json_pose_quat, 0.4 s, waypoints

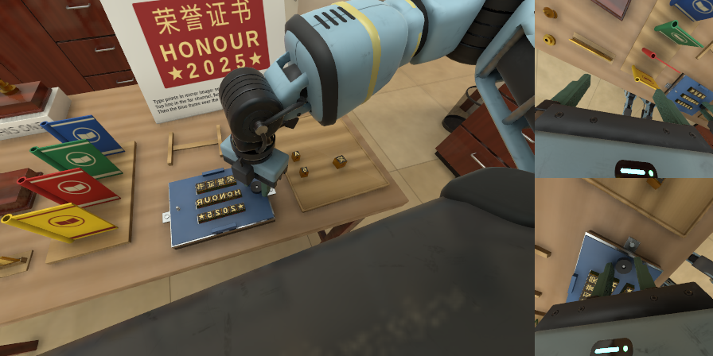R 415 -79 42, 1 0 -100, -80 -60 -1, 36. L 450 350 233, 0 0 -100, 20 -98 0, 110. Base. Head -20 58. Camera 200 -24 427, 49 -18 -85, -35 -94 0
{"right": {"position": [0.415, -0.079, 0.042], "rotation": [0.002, -0.895, 0.447, -0.003], "gripper": 0.036}, "left": {"position": [0.450, 0.350, 0.233], "rotation": [0.002, -0.995, -0.101, -0.001], "gripper": 0.110}, "base": [0.000, 0.000, 0.000], "head": [-0.353, 1.015]}

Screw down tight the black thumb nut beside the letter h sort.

{"right": {"position": [0.416, -0.079, 0.042], "rotation": [0.001, -0.999, 0.048, -0.006]}, "left": {"position": [0.450, 0.349, 0.233], "rotation": [0.001, -0.995, -0.095, 0.000]}, "head": [-0.352, 1.014]}
